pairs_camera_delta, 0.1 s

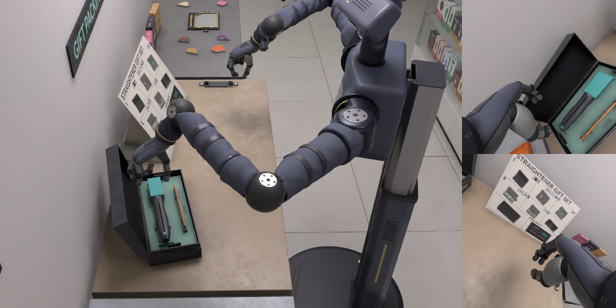R 34 -286 1949, -1 77 64, -99 -11 11, 15, tips 15 32 125, 24 62 126, 6 62 125, -10 41 66, -22 39 59. L -215 66 1481, 8 88 47, 100 -7 -4, 58, tips 15 -10 124, 23 -83 126, 6 -83 126, -10 -41 66, -22 -39 60. Base. Camera 2112, 1 -77 -64

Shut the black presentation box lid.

R: position x=+0 y=+0 z=+0 grip=+1 thumb thumb_x=+0 thumb_y=+1 thumb_z=+0 middle middle_x=+0 middle_y=+0 middle_z=+0 ring ring_x=+0 ring_y=+0 ring_z=+0 little little_x=+0 little_y=+0 little_z=-1 | L: position x=-47 y=+18 z=-30 rotation rx=-4.5 ry=-4.4 rz=-5.0 thumb thumb_x=+0 thumb_y=+0 thumb_z=+0 index index_x=+0 index_y=+0 index_z=+0 middle middle_x=+0 middle_y=+0 middle_z=+0 ring ring_x=+0 ring_y=+0 ring_z=+0 little little_x=+0 little_y=+0 little_z=+0 | base forward=+0 left=+0 turn_left=+0.0
